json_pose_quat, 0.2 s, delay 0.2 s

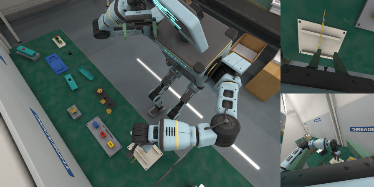R 383 -69 1254, 60 80 -7, 79 -60 -10, 110. L 570 199 859, -14 0 -99, 0 -100 0, 36. Base. Camera 768 334 1702, -38 -37 -85, -75 66 6
{"right": {"position": [0.383, -0.069, 1.254], "rotation": [0.335, -0.670, -0.294, -0.594], "gripper": 0.110}, "left": {"position": [0.570, 0.199, 0.859], "rotation": [0.001, 0.997, 0.002, -0.072], "gripper": 0.036}, "base": [0.000, 0.000, 0.000]}

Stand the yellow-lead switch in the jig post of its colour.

{"left": {"position": [0.555, 0.227, 0.861], "rotation": [0.001, 0.983, 0.002, -0.185]}}
